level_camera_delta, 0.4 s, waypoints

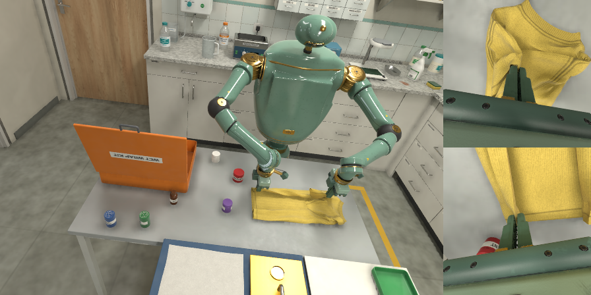R 266 895 870, 1 99 17, -1 17 -99, 4. L 572 865 834, -1 98 19, 1 19 -98, 2. Base. Camera 941, 7 62 79, 99 -11 0

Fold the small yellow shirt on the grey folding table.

R500514488506500500497 L499532471506500500499 B500500500
